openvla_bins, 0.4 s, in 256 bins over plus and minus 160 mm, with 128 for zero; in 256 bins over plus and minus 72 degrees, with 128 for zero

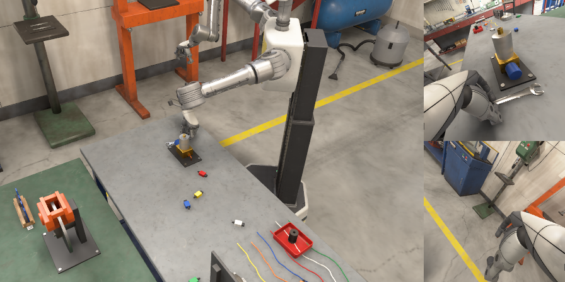R -160 -456 2261, -3 78 63, -79 -40 46, 32, tips 14 18 123, 17 84 124, 7 47 80, -10 43 71. L -141 -20 2069, -29 80 53, -65 -57 50, 0, tips 18 -42 122, 19 -65 122, 7 -47 76, -11 -44 68. Base. Camera 1299, 3 -77 -63

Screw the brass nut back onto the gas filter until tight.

128 128 128 128 128 128 78 128 128 128 128 128 128 128 128 128 128 128 128 124 122 127 128 128 128 1 128 128 128 128 128 128 128 128 128 128 127 127 128 128 128
